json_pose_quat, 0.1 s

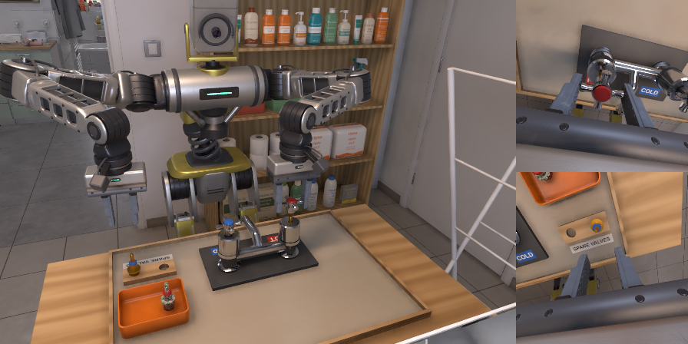R 430 -301 995, 0 0 -100, -10 -100 0, 36. L 491 63 997, 0 0 -100, -2 -100 0, 55. Base. Camera 1138 -274 1437, -84 33 -44, 35 94 2
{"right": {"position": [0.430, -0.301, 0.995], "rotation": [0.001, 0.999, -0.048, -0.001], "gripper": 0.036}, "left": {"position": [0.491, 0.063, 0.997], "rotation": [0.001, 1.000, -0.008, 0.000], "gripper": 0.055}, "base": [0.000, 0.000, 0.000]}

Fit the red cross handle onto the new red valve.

{"left": {"position": [0.492, 0.064, 0.987], "rotation": [0.000, 1.000, -0.008, 0.000], "gripper": 0.045}}
